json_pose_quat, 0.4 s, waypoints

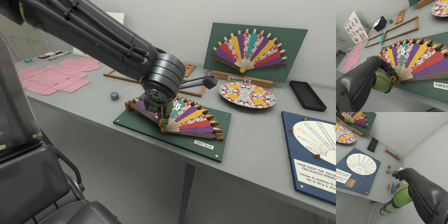R 439 -386 1162, 0 0 -100, 100 0 0, 96, tips 15 -12 123, 21 106 124, 4 106 125, -13 107 122, -28 104 102. L 365 260 932, 0 0 -100, -68 -73 0, 11, tips 15 -30 124, 24 -54 125, 6 -59 126, -10 -43 56, -22 -42 51. Base. Head 35 40. Camera 90 48 1251, 63 45 -64, 58 -82 0
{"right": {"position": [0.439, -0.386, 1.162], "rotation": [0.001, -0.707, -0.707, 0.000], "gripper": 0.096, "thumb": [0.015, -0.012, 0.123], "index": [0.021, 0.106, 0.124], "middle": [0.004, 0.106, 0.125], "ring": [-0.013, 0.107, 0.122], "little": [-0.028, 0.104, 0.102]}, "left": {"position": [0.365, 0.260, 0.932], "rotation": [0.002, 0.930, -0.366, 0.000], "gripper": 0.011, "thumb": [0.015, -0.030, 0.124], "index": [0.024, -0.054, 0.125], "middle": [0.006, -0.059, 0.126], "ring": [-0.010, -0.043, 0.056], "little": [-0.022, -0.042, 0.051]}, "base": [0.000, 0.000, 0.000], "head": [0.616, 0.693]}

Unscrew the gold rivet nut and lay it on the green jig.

{"right": {"position": [0.440, -0.386, 1.162]}, "left": {"position": [0.365, 0.262, 0.931], "rotation": [0.001, 0.997, 0.079, 0.002], "gripper": 0.000, "thumb": [0.016, -0.045, 0.120], "index": [0.023, -0.050, 0.123], "middle": [0.006, -0.048, 0.121], "ring": [-0.010, -0.043, 0.055], "little": [-0.021, -0.041, 0.051]}}
